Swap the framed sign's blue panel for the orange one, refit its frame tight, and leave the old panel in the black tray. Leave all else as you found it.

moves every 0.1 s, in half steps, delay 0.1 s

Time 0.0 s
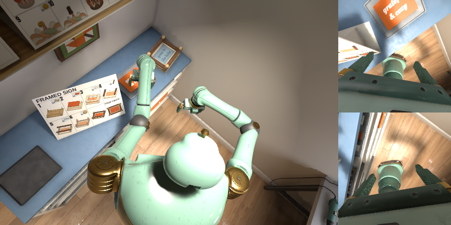C565 R590744358500600500600500501110e653693321 L522744393500600501600500501110e520716325

hold
L500498500
L503490507504504501500
L506480516510508499500
R499498497 L512468522516512498500e486500507
L520458528522518500500e479502510
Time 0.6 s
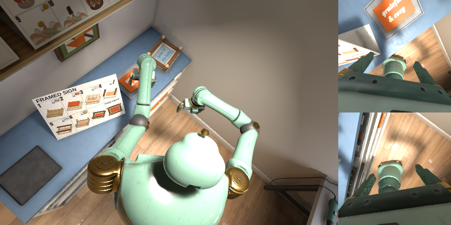C565 R590744358500600500600500501110e653693321 L522742394500600504600500498110e519715325

L529450532526526501500e472500513
L540446530527532499500e468498515
L550448522528538502500e464498514
L560456511525546505500e459500514
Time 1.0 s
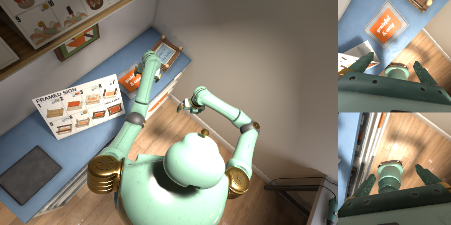C565 R590744358500600500600500501110e653693321 L529732401502598522598503479110e514715328

L568470495523552506500e456500516
L572490479516554508500e452500514
L571514463508556510500e451498513
L565538447501558513500e449498511
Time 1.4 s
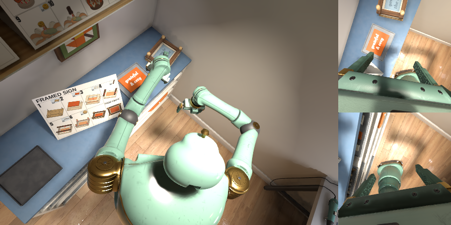C565 R590744358500600500600500501110e653693321 L543725400507593536583514446110e504715331

L551558431493558514500e448498509
L535576420486554514500e449498507
L518586413480548515500e452498504
L502588412477542516500e454498503
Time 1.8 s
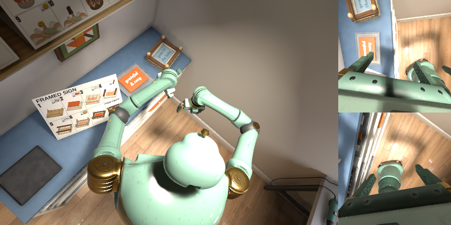C565 R590744358500600500600500501110e653693321 L555740384510596527548519414110e491715333

L488584415474534514500e458496501
L478576422475528512500e463496501
L476560436479520510500e471498500
L478546447480514508500e478498500
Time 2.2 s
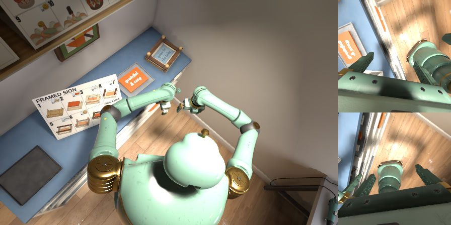C565 R590744358500600500600500501110e653693321 L552756368504599510526509404110e484714333

L483528464487510505500e487496501
L491514482493504503500
hold
hold
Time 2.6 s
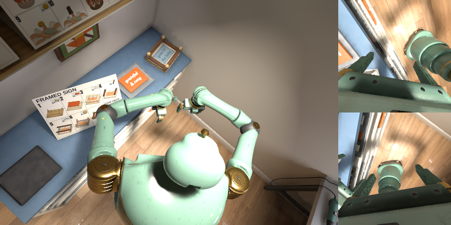C565 R590744358500600500600500501110e653693321 L548764360500600501518501402110e481714333

hold
R512506508500480500495 L500498500500500500492
R525512517500456500485 L500498500500500500476
R541520525500432500500
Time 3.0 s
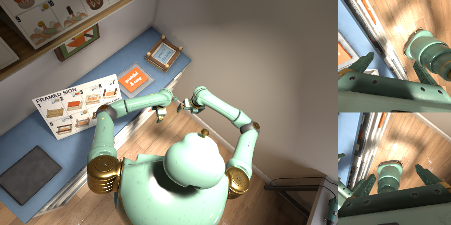C565 R591745359500600500600500507109e653694321 L548764360500600500519500402102e481714333

R554526534500412500488 L501500498500500500481
R561530539500400500500
R564530541501394498488e505540479 L501498498500500500481
R566532542503390499500
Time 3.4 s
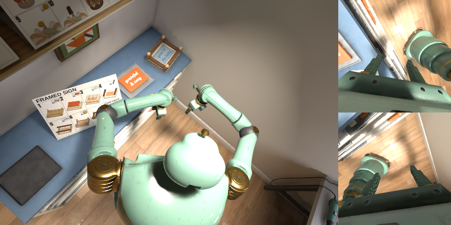C565 R604751367500600499569501572072e655702316 L549764360500600500519500402053e481714333

R566532542501390498490 L498498499500502500484
R561530541501396498500
R556528538500404500495 L500500500500500500492
R544522527502424501500 L500500500
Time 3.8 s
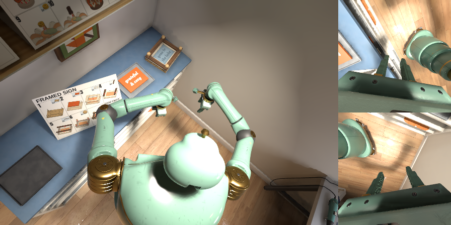C565 R616757375500600499505501600061e654707314 L548763360500600500518500402032e481714333

R533514520503444499500
R517506511503470499500
hold
R497500501501500498500
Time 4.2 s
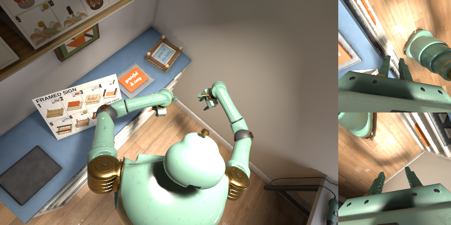C565 R624761380499600500462500592056e653709314 L549763360500600500518500402024e481714333

R498500499
hold
Re491516496
Re482532495
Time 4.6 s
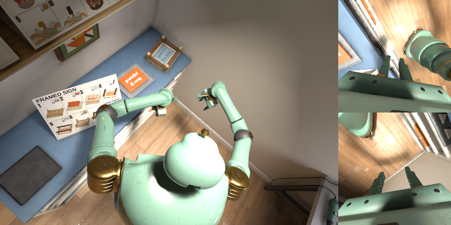C565 R623761380500600500462500593056e653709314 L548763360500600500518500402024e481714333

Re477534494
Re477532494
hold
hold
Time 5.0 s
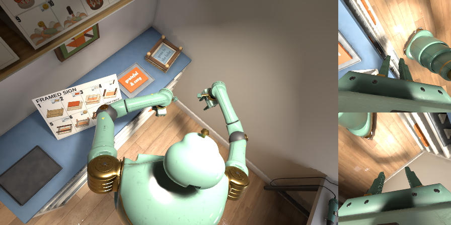C565 R623761380500600500462500593056e648716313 L549764360500600500518500402024e481714333

hold
B501499501
B502498503
B504495507
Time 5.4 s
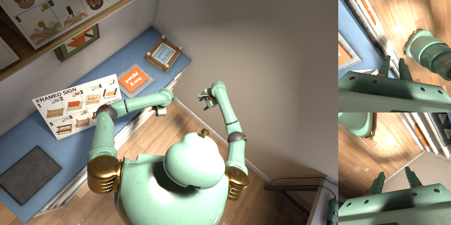C565 R623761381500600500462500593056e648716313 L548763360500600500518500402024e481714334

B507492510
B510490513
B512488516
B514486520
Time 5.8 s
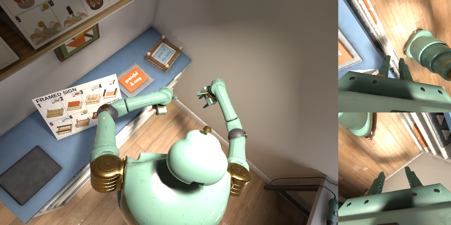C565 R623761385500600500459500591056e650716318 L549763363500600500521500402024e482714334

B516484523
B518482525
B520481527
B522479530
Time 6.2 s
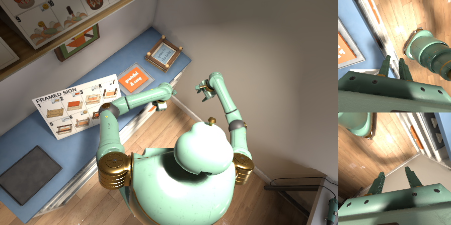C565 R621761396500600500453500588056e652716332 L548763369500600500527500404024e484714336

B524477532
B525476534
B525475535
B526474536
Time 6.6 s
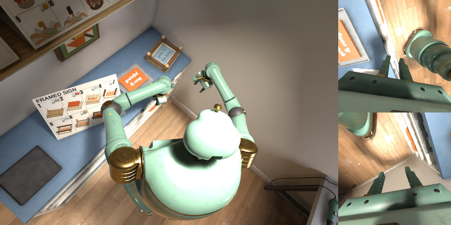C565 R616761415500600500444500583056e654716357 L547763380500600500538500408024e487714340

B527474537
B528473538
B528473538
B528473538
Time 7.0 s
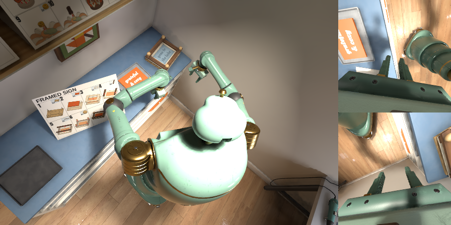C565 R608761433500600500435500576056e653716380 L544763391500600500548500412024e489714344

B527474537
B526474536
B526474536
B526475535
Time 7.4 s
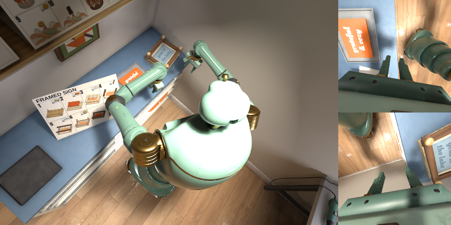C565 R600761448500600500427500569056e651716397 L540763399500600500557500418024e490714347

B525476534
B523478532
B521480529
B519481527
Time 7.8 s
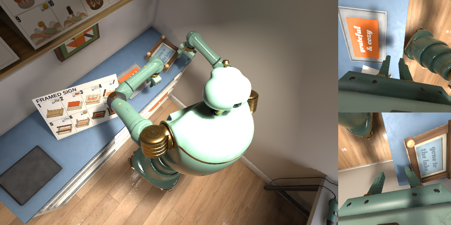C565 R589761465500600500420500560056e645716422 L535763409500600500566500425024e491714352

B518482525
B516484522
B514486519
B511488516
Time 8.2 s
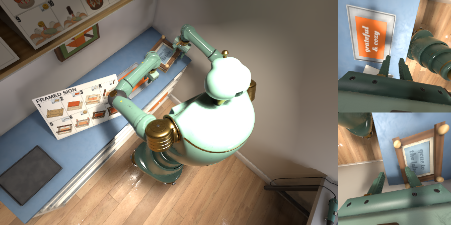C565 R581761475500600500416500554056e640716435 L531764415500600500571500430024e492714355

B509491513
B507493509
B504495506
hold
